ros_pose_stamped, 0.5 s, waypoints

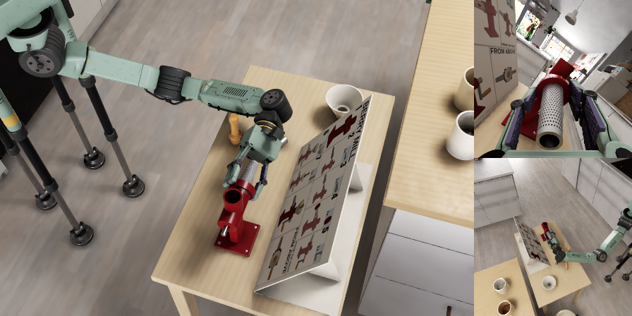R 895 39 134, 36 -93 0, -76 -30 58, 56. Base. Camera 1354 -426 1178, -41 40 -82, 75 65 -5
pose: {position: {x: 0.8954, y: 0.0391, z: 0.1341}, orientation: {x: 0.679, y: -0.205, z: 0.433, w: 0.557}}
gripper: {position: 0.0562}
base: {forward: 0.0000, left: 0.0000, turn_left: 0.000}

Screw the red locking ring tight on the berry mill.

pose: {position: {x: 0.8963, y: 0.0388, z: 0.1351}, orientation: {x: 0.674, y: -0.204, z: 0.436, w: 0.560}}
gripper: {position: 0.0664}
base: {forward: 0.0002, left: -0.0001, turn_left: 0.000}
